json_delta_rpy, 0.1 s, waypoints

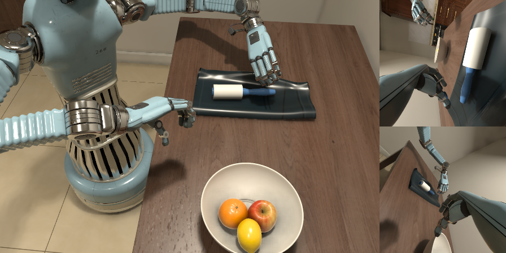R 570 15 198, 43 18 -89, -17 98 12, 52, tips 16 55 128, 24 124 127, 7 123 127, -11 124 123, -28 127 106. L 524 455 104, 50 38 -78, -65 76 -4, 45, tips 16 -58 127, 25 -120 127, 6 -120 127, -11 -121 122, -28 -124 106. Camera 980 -269 824, -49 40 -77, 64 77 0

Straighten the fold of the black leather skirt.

{"right": {"position": {"x": 0.3, "y": 0.8, "z": -0.3}, "rotation": {"roll": -0.1, "pitch": 0.0, "yaw": 0.0}, "grip": 0.49, "thumb": {"thumb_x": 0.1, "thumb_y": 0.1, "thumb_z": 1.1}, "index": {"index_x": 0.3, "index_y": -0.5, "index_z": 0.3}, "middle": {"middle_x": 0.0, "middle_y": 0.2, "middle_z": 0.0}, "ring": {"ring_x": 0.0, "ring_y": 0.2, "ring_z": 0.0}, "little": {"little_x": 0.3, "little_y": -0.7, "little_z": 0.0}}, "left": {"position": {"x": 41.2, "y": 88.0, "z": -15.7}, "rotation": {"roll": 0.0, "pitch": -0.1, "yaw": 0.8}, "thumb": {"thumb_x": 0.3, "thumb_y": 1.2, "thumb_z": 0.1}, "index": {"index_x": 0.0, "index_y": 0.2, "index_z": 0.0}, "middle": {"middle_x": 0.0, "middle_y": 0.2, "middle_z": 0.0}, "ring": {"ring_x": 0.1, "ring_y": 0.6, "ring_z": -0.1}, "little": {"little_x": -0.2, "little_y": 0.3, "little_z": -0.3}}}
